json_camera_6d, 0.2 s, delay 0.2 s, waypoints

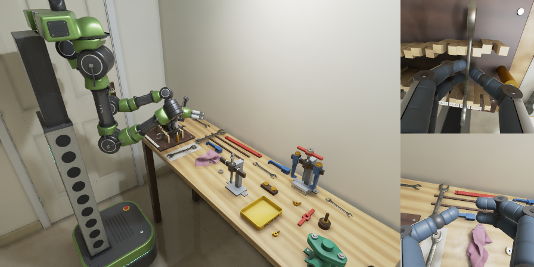R -3 -93 1334, 74 11 66, 65 13 -75, 22, tips 0 -20 128, 12 19 130, -12 19 130. L -171 -23 1578, -4 82 57, 58 48 -65, 4, tips 0 11 145, 12 -10 146, -12 -9 147. Base. Camera 1679, -2 -87 -50
{"right": {"position": [-0.003, -0.093, 1.334], "rotation": [0.172, -0.985, -0.023, 0.649, 0.131, -0.749], "gripper": 0.022, "thumb": [0.000, -0.020, 0.128], "index": [0.012, 0.019, 0.130], "middle": [-0.012, 0.019, 0.130]}, "left": {"position": [-0.171, -0.023, 1.578], "rotation": [0.810, -0.307, 0.500, 0.585, 0.482, -0.652], "gripper": 0.004, "thumb": [0.000, 0.011, 0.145], "index": [0.012, -0.010, 0.146], "middle": [-0.012, -0.009, 0.147]}, "base": [0.000, 0.000, 0.000]}

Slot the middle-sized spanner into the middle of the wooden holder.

{"right": {"position": [-0.001, -0.098, 1.407], "rotation": [-0.411, -0.885, 0.216, 0.533, -0.426, -0.731], "gripper": 0.024, "thumb": [0.000, -0.021, 0.130], "index": [0.012, 0.020, 0.131], "middle": [-0.012, 0.019, 0.130]}, "left": {"position": [-0.174, -0.053, 1.564], "rotation": [0.805, -0.304, 0.509, 0.591, 0.484, -0.645], "gripper": 0.015, "thumb": [0.000, 0.017, 0.145], "index": [0.012, -0.016, 0.146], "middle": [-0.012, -0.016, 0.147]}, "base": [0.000, 0.000, 0.000]}
